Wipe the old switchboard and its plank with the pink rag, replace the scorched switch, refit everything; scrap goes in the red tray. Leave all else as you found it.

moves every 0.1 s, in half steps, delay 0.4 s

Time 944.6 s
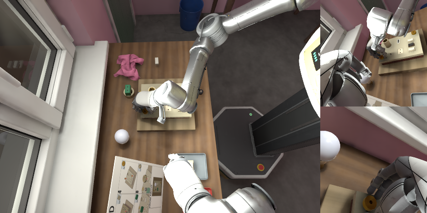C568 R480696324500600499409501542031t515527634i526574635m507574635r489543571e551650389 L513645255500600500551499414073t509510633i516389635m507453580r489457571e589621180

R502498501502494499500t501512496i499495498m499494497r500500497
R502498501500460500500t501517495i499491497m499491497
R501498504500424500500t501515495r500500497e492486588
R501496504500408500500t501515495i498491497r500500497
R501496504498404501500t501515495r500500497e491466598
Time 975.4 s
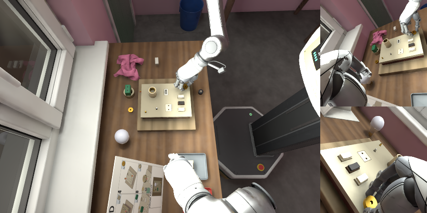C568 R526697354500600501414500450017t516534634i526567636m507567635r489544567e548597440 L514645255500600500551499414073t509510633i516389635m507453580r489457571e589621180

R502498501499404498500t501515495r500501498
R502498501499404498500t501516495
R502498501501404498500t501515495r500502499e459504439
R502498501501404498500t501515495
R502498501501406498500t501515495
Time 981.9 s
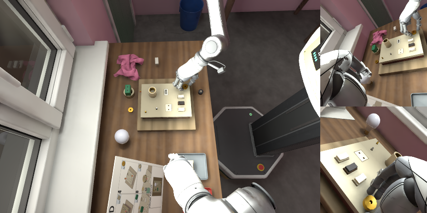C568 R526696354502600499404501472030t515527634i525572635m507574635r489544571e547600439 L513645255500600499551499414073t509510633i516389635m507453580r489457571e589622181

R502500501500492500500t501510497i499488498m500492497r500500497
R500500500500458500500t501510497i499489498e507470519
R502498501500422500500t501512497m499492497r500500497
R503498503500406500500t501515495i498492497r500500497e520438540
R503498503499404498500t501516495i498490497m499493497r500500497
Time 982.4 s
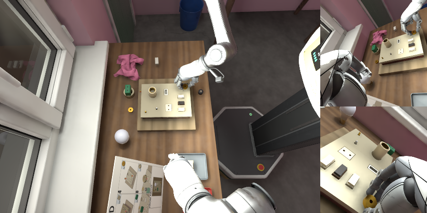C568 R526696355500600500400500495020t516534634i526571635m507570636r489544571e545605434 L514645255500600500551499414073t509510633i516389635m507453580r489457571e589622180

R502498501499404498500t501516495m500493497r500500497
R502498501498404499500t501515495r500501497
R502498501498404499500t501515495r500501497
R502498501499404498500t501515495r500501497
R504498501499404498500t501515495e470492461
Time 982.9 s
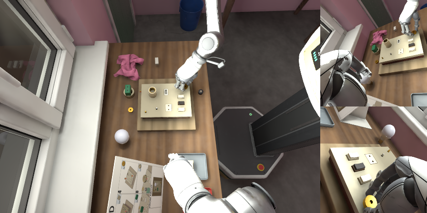C568 R526696355500600501424500435016t516535634i526568636m506567635r490544566e548593441 L514645255500600499551499414073t509510633i516389635m507453580r489457571e589622180

R504498501499404498500t500515495r500501498
R504498501501406498500t500515495
R504498501501406498500t500515495r499501499
R504498501501404498500t500515495
R504498501501414498500t500511497i499493498m500495498r500501500
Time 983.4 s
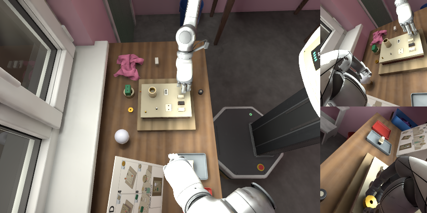C568 R525696354499600500504500400016t516534634i526568636m506566635r489545562e545586437 L513645255500600499551499414073t509510633i516389635m507453580r489457571e589622180

R505498503502448499500t500503499i500498499m500499499r501500500
R503498503502480499500t500501500i500501500m500501500
R504496505t500500499i500501500m500501500
R504494505502508499500t500500499i500501500m500501500
R503494503500544500500t500499500i500502500m500501500
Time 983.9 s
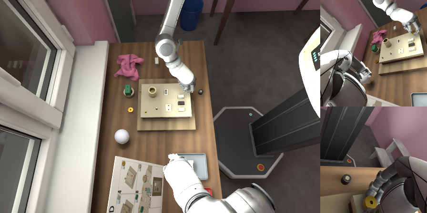C568 R525696354500600499579499439017t516534634i526567636m506566635r489546560e535587420 L513645255500600500551499414073t509510633i516389635m507453580r489457571e589621180

R502496501500578500500t500498500i500504500m500503500
R503498503500594500500t499494501i500507500m500507500r500498504
R503498503499598502500m500508500r500499506
R502498501499600502500t499496500i500503500m500505500r500499506
R502498501498598501500t500499500m500501500r499499506
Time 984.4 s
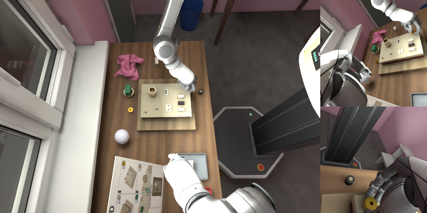C568 R525696354500600500577500436021t515532633i526569636m506569635r490546560e535586421 L513645255500600500551499414073t509510633i516389635m507453580r489457571e589622181

R502498501499598502500r500499505
R502498501499598502500
R504498501499598502500r500500502
R504498501499598502500
R504500501501598502500
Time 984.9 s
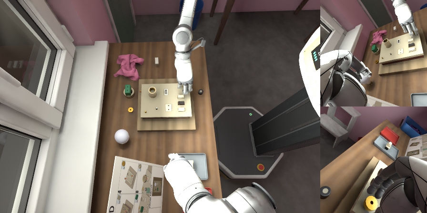C568 R526696355501600501498501400034t515526634i526576636m506577635r490544567e545585437 L514645255500600500551499414073t509510633i516389635m507453580r489457571e589622180

R504502501501598502500t500502500i500497500m500498500e487558477
R504502501501598502500t501505500i500493500m500495500
R504500499503588503500t501508500i500490500m500491500e476562453
R504500499503552503500t502510500i500494500m500489500
R502498501502518501500t500500499i499498499m501500500
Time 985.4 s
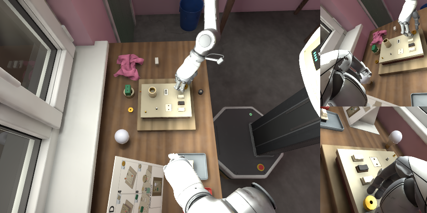C568 R526696355502600500420501440033t515526634i526576636m506576635r489544571e548593441 L514645255500600500551499414073t509510633i516389635m507453580r489457571e589622181

Rt500503498i499497498m500500498r500500499
Rt500510496i499494497m500497496r500500497
R502498501501492502500t500509498i499494498m500497498
R502498501501456502500t500508498i499493498m500496499r500500497e509468522
R501498502500422500500t500506499i499494499m500498500r500500497
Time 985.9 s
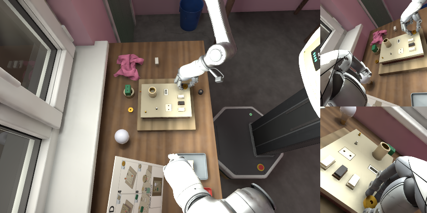C568 R526696354501600499400501495019t516533634i526569636m507569636r489544571e544604434 L513645255500600500551499414073t509510633i516389635m507453580r489457571e589622181

R501498504500408500500t500507498r500500497e519440538
R501498504498404501500t500509497i499493498m500497499r500500497
R501498502498404499500t500511496m500496498r500501497
R502498501499404498500t500512496i498492497r500501497
R502498501499404498500t500513496i498491497m500494498r500501497
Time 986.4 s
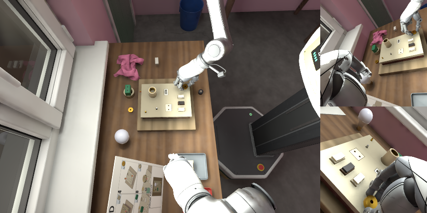C568 R526696354500600501409500458018t516534633i526569635m507569634r489544567e547595440 L514645255500600500551499414073t509510633i516389635m507453580r489457571e589622181

R502498501499402498500t500513497
R502496501499404498500t500513497r500501498e473496466
R502498501499406498500t500513497i499491498m500495499
R502498501501404498500t500514496r500502499
R502498501501404498500t500513496
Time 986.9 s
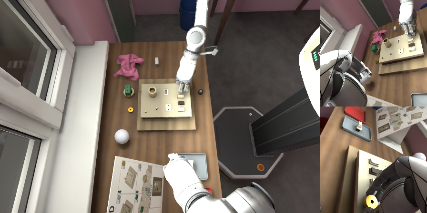C568 R526696355499600501468500405017t516535633i525569635m507569634r489545562e547587441 L513645255500600500551499414073t509510633i516389635m507453580r489457571e589622181

R502500501501406498500t500513496
R504498501501416498500t500509497i499494498m500496498
R504498501501448498500t500503499i500498499m500499499
R504498501502480499500t500501500i500501500m500501500r500499500
R503496503502496499500t500501500
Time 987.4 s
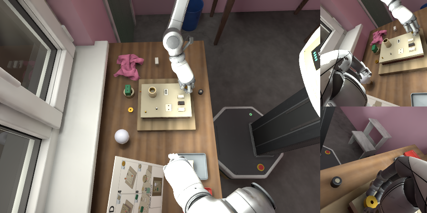C568 R525696355499600500555500417017t516535633i525568635m507569635r489547560e539587429 L513645255500600499551499414073t509510633i516389635m507453580r489457571e589621180

R503494503502508499500t500500499i500502500m500502500
R502496501500542500500t500500499e513496530
R502498501500578500500t500497500i500504500m500504500
R503498503500594500500t499494500i500505500m500505500r500499504
R503496503498598501500t499494501m500504501r500498506
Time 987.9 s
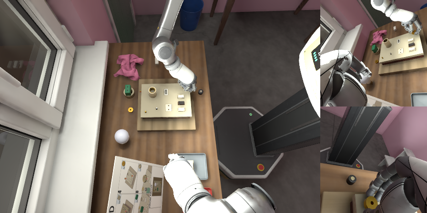C568 R525696355500600500584500446020t516533634i525569635m507570635r489546560e534588418 L513645255500600500551499414073t509510633i516389635m507453580r489457571e589621180

R503498503499598502500r500497507
R503498503499598502500r500499506
R502498501499598502500r500500505
R502498501499598502500
R504498501499598502500r500500502
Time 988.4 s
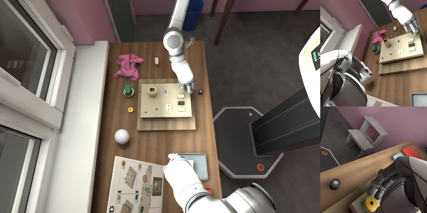C568 R526696355501600501534501406031t515528634i525574635m507575635r489545564e541586432 L514645255500600500551499414073t509510633i516389635m507453580r489457571e589622180

R504500501499598502500
R504500501501598502500e495548491
R502500501501598502500t500502500i500499500m500498500
R502500501501598504500t501506500i500495500m500494500e478562459
R504502501503588503500t501509500i500492500m500491500
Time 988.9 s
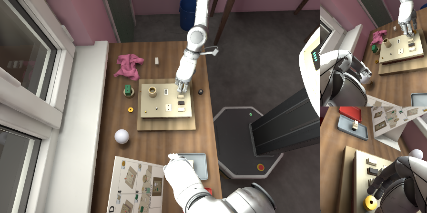C568 R526696355501600500447501415033t514526634i525575635m507575635r489544571e547587441 L513645255500600500551499414073t509510633i516389635m507453580r489457571e589622180

R504500501502552501500t502510500i500490500
R504500501502518501500t501504500i500498500m500494500
Rt500500499m500498499
Rt500507498i499496499m500495498r500500499
R503500503500492500500t501513496i499492498m500492496r500500497
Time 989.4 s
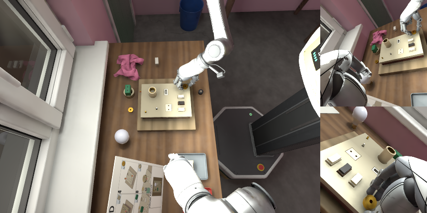C568 R526696355501600499401501488023t515531634i525571635m507570636r489544571e544602435 L513645255500600500551499414073t509510633i516389635m507453580r489457571e589622181

R502500501500458500500t501516495i499490497m499490496e508468521
R501498502500422500500t501515495r500500497
R501498504500406500500t501516495i498491497m500490496r500500497e519440536
R503498503500404500500t501516495r500500497
R502498501498404499500t501516495r500500497
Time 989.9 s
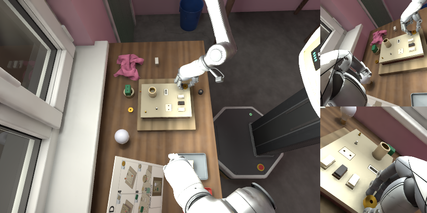C568 R526696354500600500400500493018t516534634i526569636m507569636r489544570e544603434 L513645255500600500551499414073t509510633i516389635m507453580r489457571e589622180

R502498501498404499500t501516495r500501497
R503498503499404498500t501516495m499491497r500501497
R503498503499404498500t501516495r500501497
R502498501499404498500t501516495
R502498501499406498500t501516495r500501498e468506455
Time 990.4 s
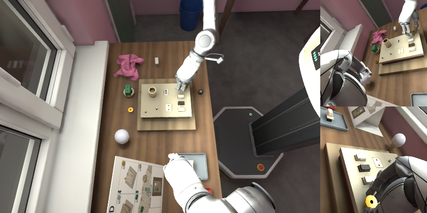C568 R526696354500600501437500423017t516534634i525568635m507567635r489544565e548590441 L513645255500600500551499414073t509510633i516389635m507453580r489457571e589622181

R502498501499406498500t501516495
R502498501501404498500t501516495r500502499
R504498501501404498500t501516495
R504496501501416498500t500516495
R504490501502450499500t500516495
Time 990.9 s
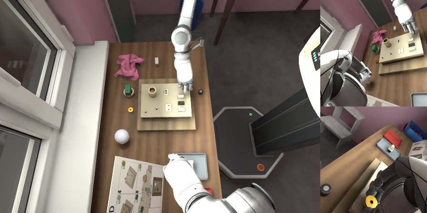C568 R525696355499600500522500402017t516535634i525568635m506568636r489545561e543586435 L513645255500600500551499414073t509510633i516389635m507453580r489457571e589622180

R505480503t500516495
R505468503502498499500t500516495i499492498
R503464503t500516495
R500476500t500516495
Rt500516495
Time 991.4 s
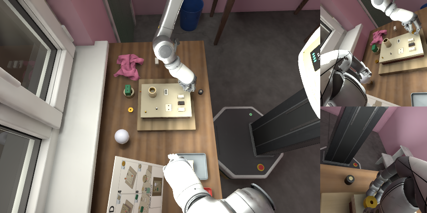C568 R525695354500600499583500444017t516534634i525568635m506567636r489547560e534587419 L513645255500600500551499414073t509510633i516389635m507453580r489457571e589622180

Rt500514496i499493498m500493497
Rt499511497i499494498m500494497
R509500508500502500500t499511497
R528500523500510500500t499511497
R545508541500518500500t499512497
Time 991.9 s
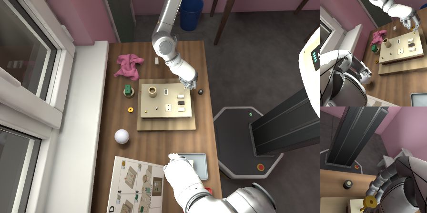C568 R525689354500600500584500445017t516534634i526568635m506567636r489547560e535583420 L513645255500600500551499414073t509510633i516389635m507453580r489457571e589622180

R557526554498522501500t499512497
R563542559498524501500t499512497
R563548559500524500500t499512496
R559554552500522500500t499514496
R542568536500516500500t499516495i499493498m500493497
